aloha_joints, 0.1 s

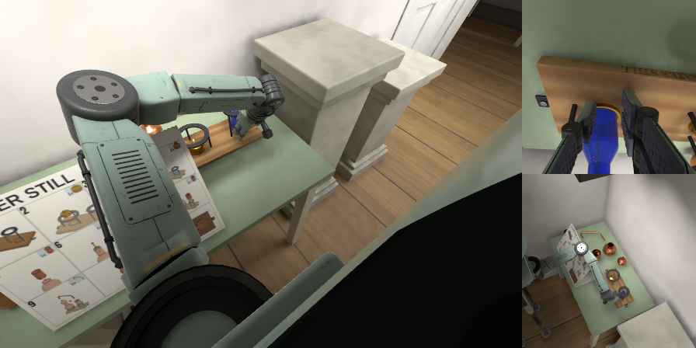R joints -4 106 108 99 -73 -77 -107, 732 -333 46, 50 7 -86, -13 99 0, 28. Torso joints 608. Base. Camera 216 -43 589, 48 -35 -81, -58 -81 0
[-0.073, 1.844, 1.888, 1.734, -1.267, -1.340, -1.861, 0.23, 0.608, 0.000, 0.000, 0.000]

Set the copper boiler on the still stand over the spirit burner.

[-0.071, 1.850, 1.878, 1.762, -1.270, -1.357, -1.885, 0.23, 0.608, 0.000, 0.000, 0.000]
